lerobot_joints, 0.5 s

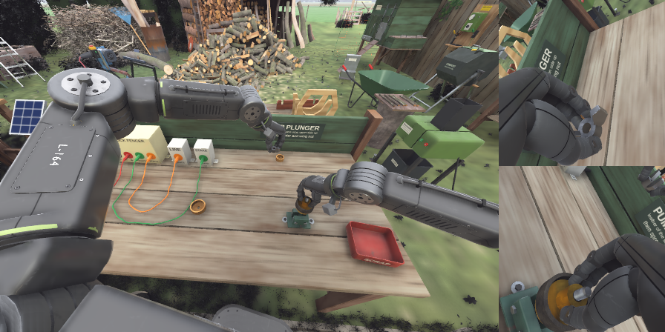R joints 80 50 -88 123 62 -56 33, 462 -77 130, 0 0 -100, 69 72 0, 19, tips 13 20 105, 20 52 105, 5 52 105, -8 34 56, -18 33 50. L joints 110 31 -113 92 93 -43 23, 590 51 212, 0 0 -100, -77 64 0, 14, tips 13 -24 104, 20 -51 105, 5 -50 105, -9 -36 47, -18 -35 43. Torso joints 718. Base. Camera 133 20 571, 69 18 -70, 25 -97 0
{"right_j1.pos": 79.8, "right_j2.pos": 49.6, "right_j3.pos": -88.3, "right_j4.pos": 122.7, "right_j5.pos": 61.6, "right_j6.pos": -56.3, "right_j7.pos": 33.2, "right_grip.pos": 23, "right_thumb_x.pos": 12.5, "right_thumb_y.pos": 20.2, "right_thumb_z.pos": 104.7, "right_index_x.pos": 20.0, "right_index_y.pos": 51.5, "right_index_z.pos": 105.0, "right_middle_x.pos": 5.5, "right_middle_y.pos": 51.8, "right_middle_z.pos": 105.1, "right_ring_x.pos": -8.3, "right_ring_y.pos": 33.7, "right_ring_z.pos": 55.7, "right_little_x.pos": -18.1, "right_little_y.pos": 32.6, "right_little_z.pos": 50.2, "left_j1.pos": 109.9, "left_j2.pos": 30.8, "left_j3.pos": -112.5, "left_j4.pos": 91.6, "left_j5.pos": 93.0, "left_j6.pos": -42.8, "left_j7.pos": 22.9, "left_grip.pos": 17, "left_thumb_x.pos": 12.6, "left_thumb_y.pos": -24.1, "left_thumb_z.pos": 104.3, "left_index_x.pos": 20.0, "left_index_y.pos": -50.9, "left_index_z.pos": 105.5, "left_middle_x.pos": 5.1, "left_middle_y.pos": -50.5, "left_middle_z.pos": 105.4, "left_ring_x.pos": -8.6, "left_ring_y.pos": -36.4, "left_ring_z.pos": 47.0, "left_little_x.pos": -18.1, "left_little_y.pos": -35.4, "left_little_z.pos": 42.6, "t1.pos": 718.2, "forward.pos": 0.0, "left.pos": 0.0, "turn_left.pos": 0.0}

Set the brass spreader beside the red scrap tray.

{"right_j1.pos": 81.9, "right_j2.pos": 49.7, "right_j3.pos": -86.9, "right_j4.pos": 123.3, "right_j5.pos": 64.5, "right_j6.pos": -58.1, "right_j7.pos": 32.9, "right_grip.pos": 2, "right_thumb_x.pos": 13.5, "right_thumb_y.pos": 30.9, "right_thumb_z.pos": 102.4, "right_index_x.pos": 19.0, "right_index_y.pos": 46.1, "right_index_z.pos": 103.6, "right_middle_x.pos": 4.6, "right_middle_y.pos": 47.4, "right_middle_z.pos": 103.1, "right_ring_x.pos": -8.2, "right_ring_y.pos": 33.7, "right_ring_z.pos": 51.3, "right_little_x.pos": -17.0, "right_little_y.pos": 32.7, "right_little_z.pos": 46.3, "left_j1.pos": 110.0, "left_j2.pos": 30.8, "left_j3.pos": -112.5, "left_j4.pos": 91.7, "left_j5.pos": 93.0, "left_j6.pos": -42.8, "left_j7.pos": 22.9, "left_grip.pos": 0, "left_thumb_x.pos": 13.6, "left_thumb_y.pos": -33.8, "left_thumb_z.pos": 101.8, "left_index_x.pos": 19.0, "left_index_y.pos": -45.4, "left_index_z.pos": 103.7, "left_middle_x.pos": 5.1, "left_middle_y.pos": -46.4, "left_middle_z.pos": 103.8, "left_ring_x.pos": -8.8, "left_ring_y.pos": -36.6, "left_ring_z.pos": 46.8, "left_little_x.pos": -17.7, "left_little_y.pos": -35.4, "left_little_z.pos": 42.5, "t1.pos": 718.3, "forward.pos": 0.0, "left.pos": 0.0, "turn_left.pos": 0.0}
